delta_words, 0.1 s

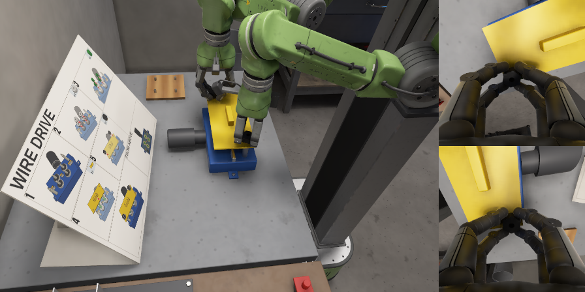R 16 525 675, 0 100 0, -100 0 -1, 7, tips 19 -13 146, 18 10 147, -18 11 146, -18 -12 146. L 97 525 514, 0 100 0, 24 0 97, 7, tips 19 11 146, 18 -12 146, -18 -12 146, -18 11 147. Base. Camera 635, 4 74 67, 100 -6 0

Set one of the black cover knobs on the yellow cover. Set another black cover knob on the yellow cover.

R up 1 ccw 26 open 19t499493500i500512500m500511500r500492500 L down 1 ccw 26 open 18t499509500i500492500m500490500r500509500 B500500500
